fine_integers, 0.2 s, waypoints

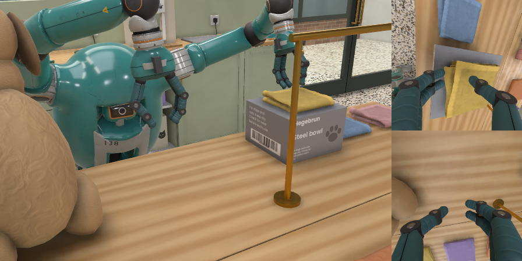R 603 -32 199, 9 9 -99, 9 99 10, 31, tips 0 -25 145, 12 24 146, -12 24 146. L 449 454 175, 33 4 -94, 94 10 33, 44, tips 0 31 146, 12 -30 147, -12 -30 147. Camera 1281 -290 463, -83 41 -38, 45 89 -3
60320,-3197,19938,1367,30512,1418,3146,0,-2466,14505,1152,2390,14621,-1151,2391,14621,44931,45382,17492,19405,21505,3674,4448,0,3138,14555,1152,-3006,14707,-1151,-3033,14718

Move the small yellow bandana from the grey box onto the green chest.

60302,-3193,19947,1268,30610,1332,3162,0,-2497,14513,1152,2404,14610,-1151,2404,14610,44950,45687,16938,19713,22022,2990,4222,0,2961,14563,1152,-2913,14707,-1151,-2850,14718
